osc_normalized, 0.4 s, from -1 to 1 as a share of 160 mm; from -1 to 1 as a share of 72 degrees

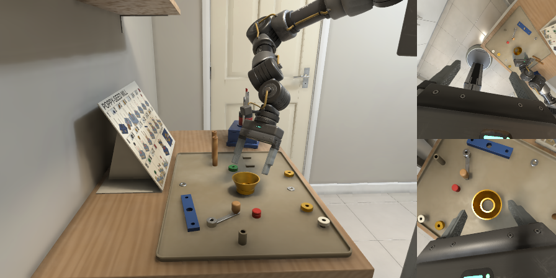R 420 -354 945, 48 13 -87, 27 -96 0, 92. L 454 -49 1432, 0 0 -100, 0 -100 0, 110. Base. Camera 876 193 1275, -48 -81 -34, -86 51 -1

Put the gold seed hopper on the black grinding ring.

[0.089, 0.024, -0.156, 0.000, 0.000, 0.000, -0.68, 0.000, 0.000, 0.000, 0.000, 0.000, 0.000, -1.00, 0.000, 0.000, 0.000]
